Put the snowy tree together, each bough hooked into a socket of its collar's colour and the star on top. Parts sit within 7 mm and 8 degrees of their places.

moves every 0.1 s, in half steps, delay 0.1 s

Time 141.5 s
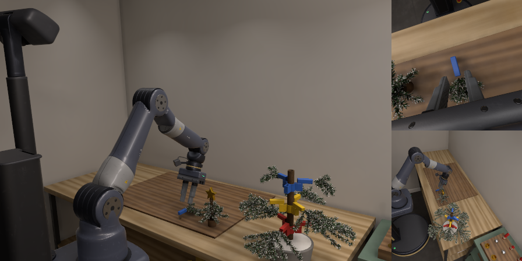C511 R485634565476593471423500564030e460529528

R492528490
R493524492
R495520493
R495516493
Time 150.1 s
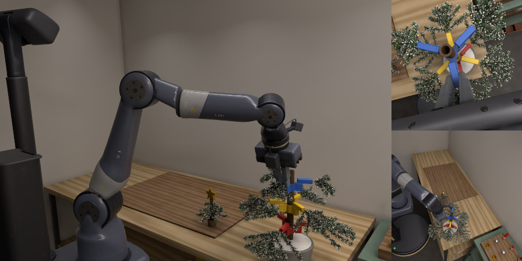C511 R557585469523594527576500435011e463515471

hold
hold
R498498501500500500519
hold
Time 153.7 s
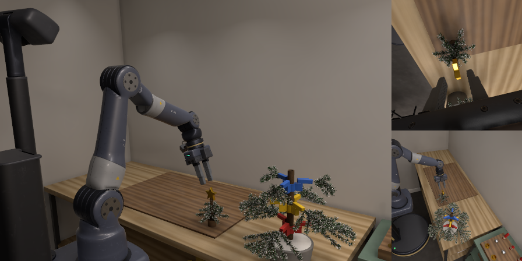C511 R507606545528594480559500581038e442510501

R502500495
hold
hold
hold
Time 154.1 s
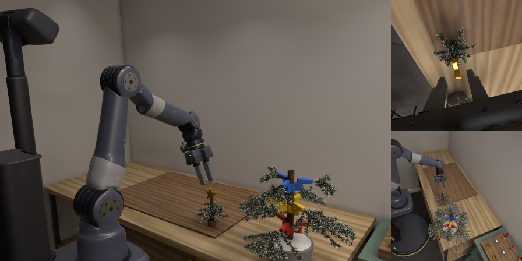C511 R507606545527594480559500581038e442510501

R506514494502512499500
R512532487501522497500
R514542486499516498500
R510544492
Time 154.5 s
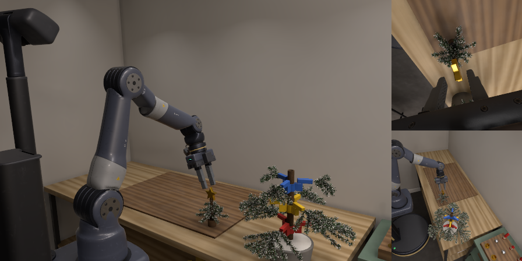C511 R509612543526594478567499574038e446512503

R506538494
R504528494
R501514497
R499504498
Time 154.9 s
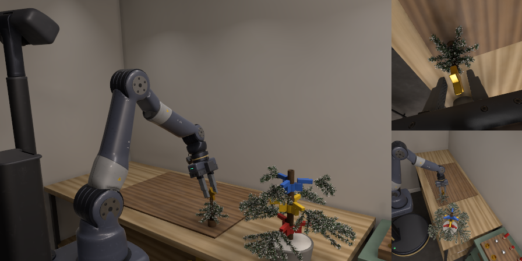C511 R510618542526594477567499574038e448513505

hold
R499498498500500500462
hold
hold
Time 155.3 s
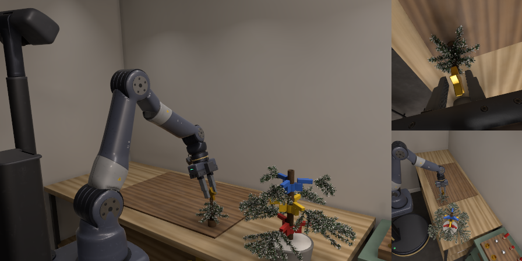C511 R510618542526594477567499574024e448513506

hold
hold
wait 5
R501496497
R501482497
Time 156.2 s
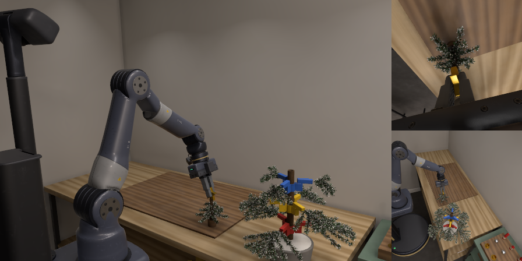C511 R510618542526594477567499574011e448513506

R502466499
R503450497
R506442492
R510446486
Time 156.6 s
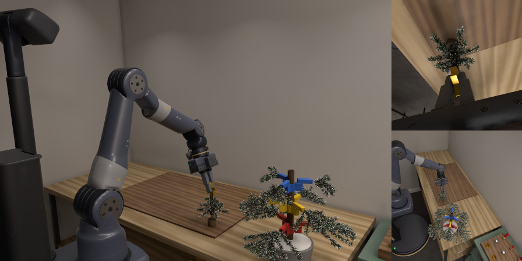C511 R511610542526594478567499574011e445511502

R512456485
R509474490
hold
hold
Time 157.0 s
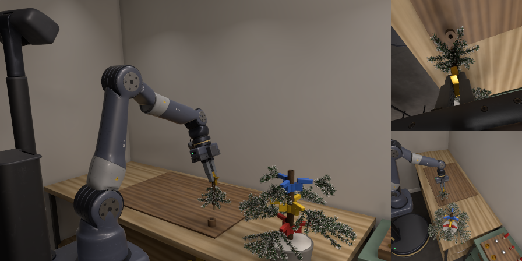C511 R512602539526594477567499574011e444510499

hold
R499500498
hold
R506490492
R516474479
R527452467502500499500
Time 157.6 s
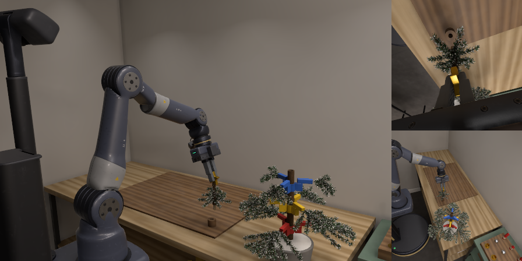C511 R513602539526594477567499574011e444510499

R533434461506498500500
R536420458508498499500
R537414459512498498500
R535410462514496497500
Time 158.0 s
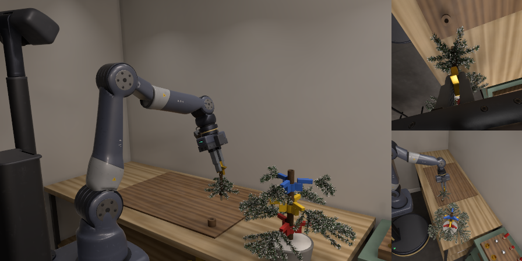C511 R521586530527595482566495575011e439508491

R536410464515496495500
R535410462513498495500
R535414462509498497500
R540414456
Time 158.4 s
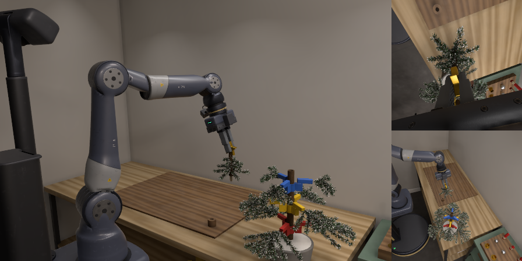C511 R528567522530595493564485575011e437507486

R543418449499500498500
R547430441493500498500
R553438433487500500500
R558450424484502503500
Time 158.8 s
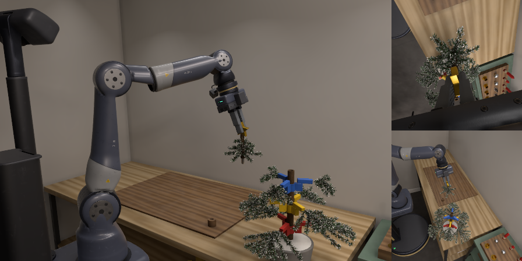C511 R538550510531595492563486576011e443508486

R560464419485502505500
R560476419487502505500
R560486419489502504500
R555496428490500501500
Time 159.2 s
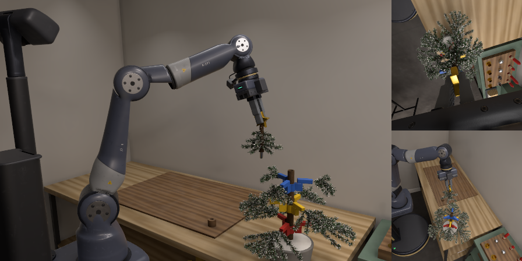C511 R551543493527595482565496576011e458513486

R546504439
R535506454
R525508468
R515504482500500500500
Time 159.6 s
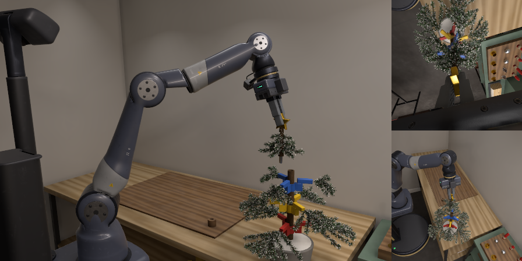C511 R560544482526594479565499576011e465516485

R506502492
hold
hold
hold
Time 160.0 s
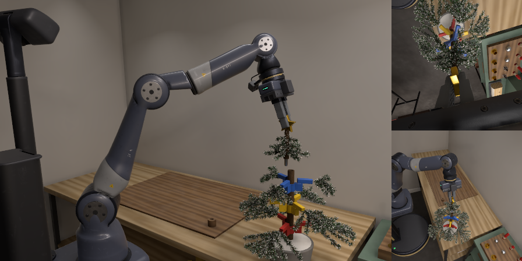C511 R562544479526594478565500576011e467517484

hold
R498498501
R497498503
hold
R496498501
hold
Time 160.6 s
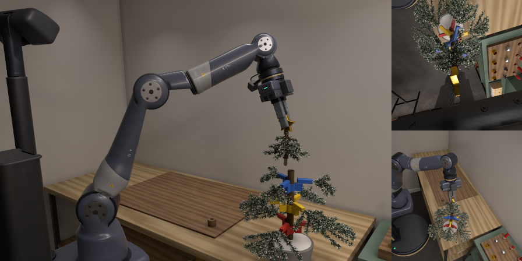C511 R561544480526594478565500576011e467517484

hold
R504498494499502498500
R511500490
R513504489
R511508490
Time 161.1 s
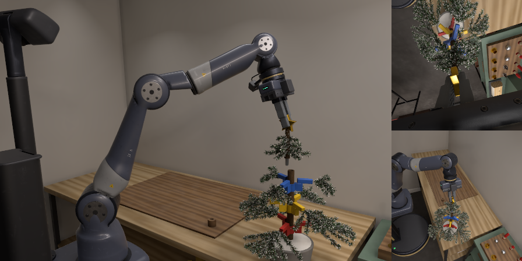C511 R563544479527594478565499576011e468517484

R506510494
R503508497
R501510497
R499514498
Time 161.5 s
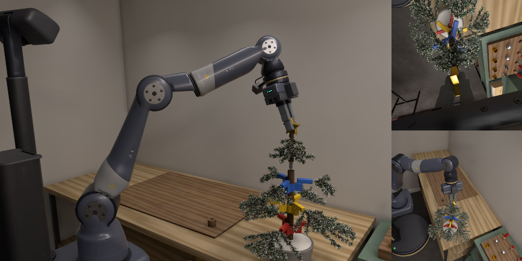C511 R565546477527594478565499576011e469518483

R497518499
R498520501
R499524498
R497524499
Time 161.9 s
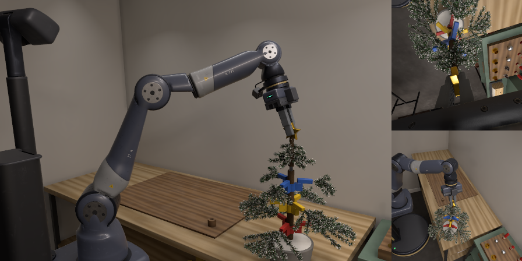C511 R565551477527594478565499576011e468517483

R497514499
hold
R499504498498500501500
hold
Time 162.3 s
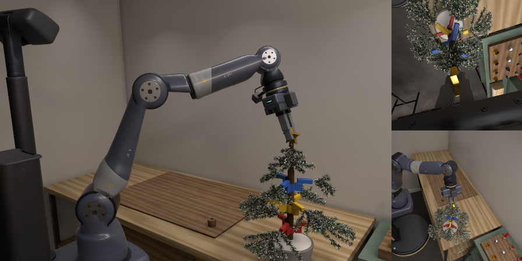C511 R565553478527594478565499576011e467516483

R499504498500500500527
R499502498
R500496500
R498494501
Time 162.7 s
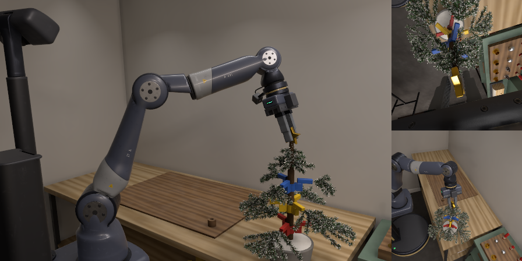C511 R565553477527594478565499576030e466516483

R498492501
R497474499
R497456499
R496452499
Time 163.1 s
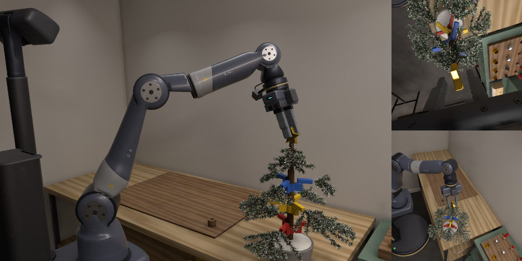C511 R564549477527594478565499576038e467517483

R490458501
R468468501504500499500
R443478501508500497500
R418484503513498493500
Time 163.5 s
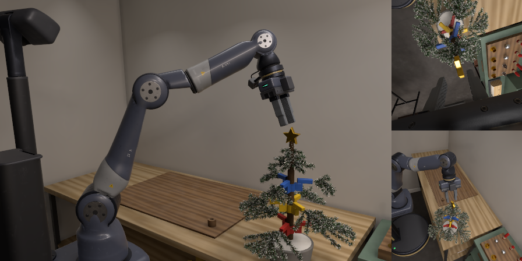C511 R560542478528594480565497576038e466516483

R407486507518496491500
R408492505520496491500
R418500503519498493500
R427504503516498497500
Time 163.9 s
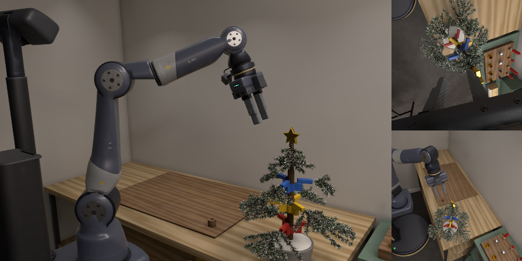C511 R541540479534594492563483576038e443508480

R437504503511498496500
R452502502508498497500
R466500501
R483500500
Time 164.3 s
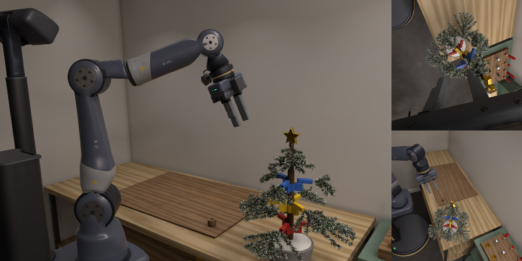C511 R529540479537593500561476576038e427506480

hold
hold
hold
hold
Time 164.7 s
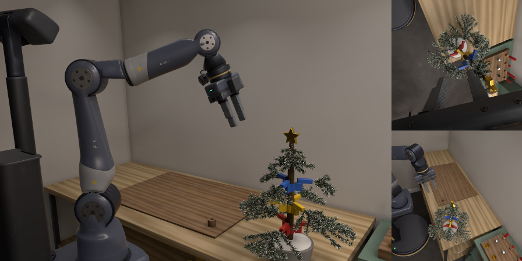C511 R528540479536593500561476576038e425506480

hold
hold
hold
hold
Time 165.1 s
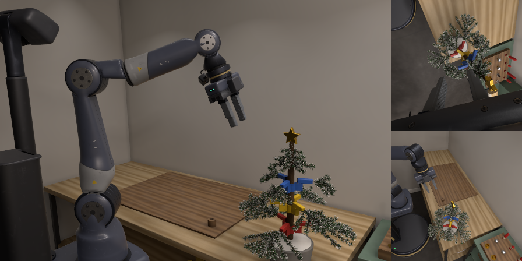C511 R528540479536593500561476576038e425506480

hold
hold
hold
hold
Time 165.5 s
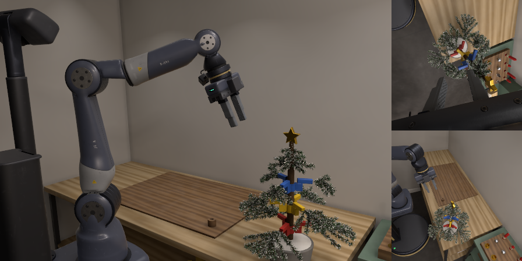C511 R528540479536593500561476576038e425506480

done
